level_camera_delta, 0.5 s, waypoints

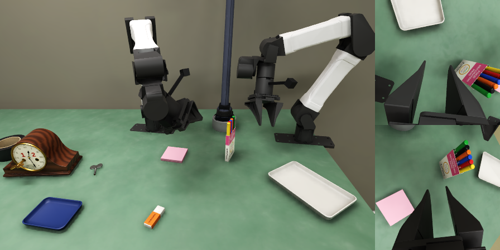R 12 309 641, 60 78 21, 75 -43 -51, 28. L 235 337 643, -13 89 -44, -98 -18 -6, 40. Camera 464, -2 46 89, 100 5 0

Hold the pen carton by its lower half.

R543473518514501487500 L465523545488562486500
